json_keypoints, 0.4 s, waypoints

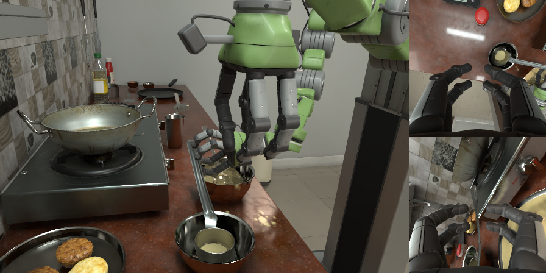R 559 111 129, 99 -1 -17, -15 -46 -87, 27, tips 18 -22 130, 18 21 130, -18 22 130, -18 -22 131. L 549 454 300, 0 0 -100, 17 -99 0, 21, tips 18 18 146, 18 -19 147, -18 -19 147, -18 19 147. Camera 675 779 434, -20 -92 -35, -98 20 3
{"right": {"points": [441.1, 112.0, 149.7, 563.0, 122.2, 149.8, 555.7, 100.5, 108.5], "thumb": [18.4, -21.8, 130.2], "index": [18.4, 21.4, 130.1], "middle": [-18.4, 21.8, 130.4], "ring": [-18.4, -21.8, 130.7]}, "left": {"points": [548.6, 454.6, 419.8, 552.5, 433.8, 299.9, 545.5, 474.5, 299.7], "thumb": [18.1, 18.5, 146.3], "index": [18.4, -18.8, 146.8], "middle": [-18.4, -18.6, 146.7], "ring": [-18.4, 19.1, 146.7]}}

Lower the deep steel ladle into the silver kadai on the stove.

{"right": {"points": [442.5, 112.0, 149.3, 564.2, 121.7, 148.3, 557.2, 101.0, 109.0], "thumb": [18.4, -18.8, 130.2], "index": [18.4, 19.5, 130.0], "middle": [-18.4, 19.3, 130.3], "ring": [-18.4, -19.2, 130.7]}, "left": {"points": [548.4, 454.7, 420.0, 552.3, 433.8, 300.1, 545.3, 474.6, 299.9], "thumb": [18.0, 18.5, 146.2], "index": [18.4, -18.9, 146.7], "middle": [-18.4, -18.7, 146.6], "ring": [-18.4, 18.6, 146.7]}}
